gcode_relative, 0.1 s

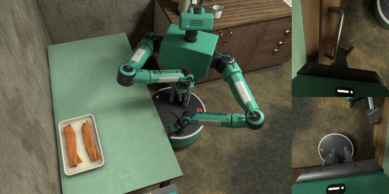R 283 64 851, 8 6 -99, 63 -78 1, 26. L 516 54 716, 31 -38 -87, -56 67 -49, 0. Base. Camera 1273 152 2139, -57 -20 -80, -36 93 2

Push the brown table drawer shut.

T1 G91 G1 X-0.8 Y-1.5 Z4.0 A0.0 B0.0 C0.0 S59.8
T2 G91 G1 X-9.1 Y15.1 Z6.1 A0.3 B0.4 C-0.3 S25.0
M100 (base) 0.1 -0.2 0.0
